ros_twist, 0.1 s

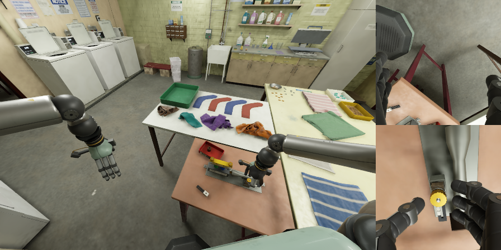R 382 -411 944, 0 0 -100, 85 -53 0, 36, tips 0 -28 145, 23 25 146, 0 26 146, -23 25 146. L 497 283 1133, 1 0 -100, 97 26 1, 126, tips 0 76 145, 23 -74 147, 0 -74 147, -23 -74 147. Base. Camera 136 -14 1655, 72 -12 -69, -16 -99 0

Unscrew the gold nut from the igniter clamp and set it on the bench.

right_twist: {linear: {x: -0.001, y: -0.001, z: -0.033}, angular: {x: 0.00, y: 0.00, z: 0.00}}
right_gripper: {position: 0.037}
right_thumb: {thumb_x: 0.000, thumb_y: 0.000, thumb_z: 0.000}
right_index: {index_x: 0.000, index_y: 0.000, index_z: 0.000}
right_middle: {middle_x: 0.000, middle_y: 0.000, middle_z: 0.000}
right_ring: {ring_x: 0.000, ring_y: 0.000, ring_z: 0.000}
left_twist: {linear: {x: 0.000, y: 0.000, z: 0.000}, angular: {x: 0.00, y: 0.00, z: 0.00}}
left_gripper: {position: 0.126}
left_thumb: {thumb_x: 0.000, thumb_y: 0.000, thumb_z: 0.000}
left_index: {index_x: 0.000, index_y: 0.000, index_z: 0.000}
left_middle: {middle_x: 0.000, middle_y: 0.000, middle_z: 0.000}
left_ring: {ring_x: 0.000, ring_y: 0.000, ring_z: 0.000}
cmd_vel: {linear: {x: 0.000, y: 0.000}, angular: {z: 0.00}}
